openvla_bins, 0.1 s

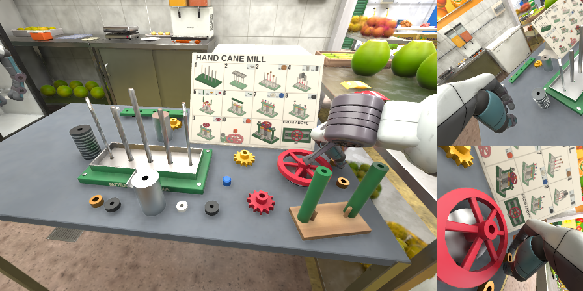R 345 39 567, 58 63 52, -10 -58 81, 8, tips 22 38 153, 24 79 155, 9 54 82. L -534 -126 486, -1 81 59, -38 54 -75, 12, tips 21 -41 153, 30 -74 154, 6 -74 154. Base. Head 8 36. Camera 397, 0 -81 -59

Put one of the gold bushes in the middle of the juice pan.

119 117 120 128 123 124 0 128 128 128 128 128 128 128 128 128 128 128 128 128 128 128 26 128 128 128 128 128 128 128 128 128 128 128 128 128 128
